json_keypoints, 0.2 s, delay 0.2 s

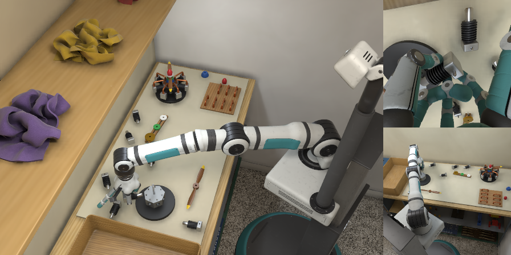R 583 563 100, 5 1 -100, 78 -63 3, 29, tips 0 -25 147, 117 -38 125, 12 18 146, -12 18 147, 20 7 93. Base. Camera -181 1075 1487, 43 -52 -74, -77 -64 0
{"arm": {"points": [576.8, 561.8, 220.0, 563.5, 578.2, 99.3, 601.8, 547.3, 101.0], "thumb": [0.0, -24.9, 147.2], "index": [117.1, -37.8, 124.7], "middle": [11.8, 17.7, 146.2], "ring": [-12.4, 17.7, 146.6], "little": [19.6, 6.9, 93.3]}, "base": [0.0, 0.0, 0.000]}

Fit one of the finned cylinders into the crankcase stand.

{"arm": {"points": [578.1, 564.8, 193.2, 570.9, 577.2, 72.8, 597.5, 555.7, 73.9], "thumb": [0.0, -11.4, 140.8], "index": [117.4, -37.8, 124.5], "middle": [7.4, 8.3, 140.5], "ring": [-8.5, 8.6, 141.6], "little": [19.5, 6.9, 93.3]}, "base": [0.0, 0.1, 0.000]}
